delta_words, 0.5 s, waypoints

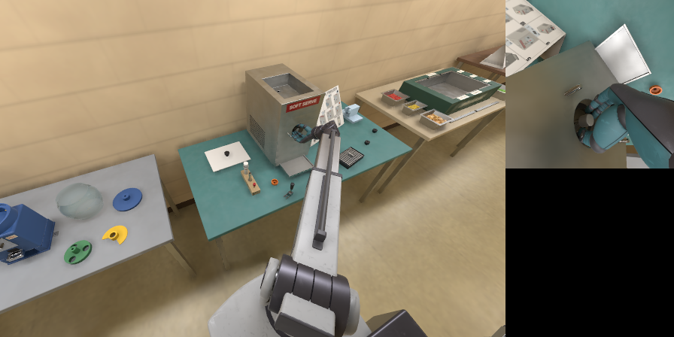R 250 691 910, -62 0 79, 0 100 0, 29, tips 15 27 122, 21 73 123, 4 70 122, -12 66 119, -28 69 108. Base. Head -26 48. Camera 962, 0 75 66, 100 0 0

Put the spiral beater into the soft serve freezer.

R right 11 near 22 close 1t499498500i500496500m499499500r500504500l500502500 B500500500
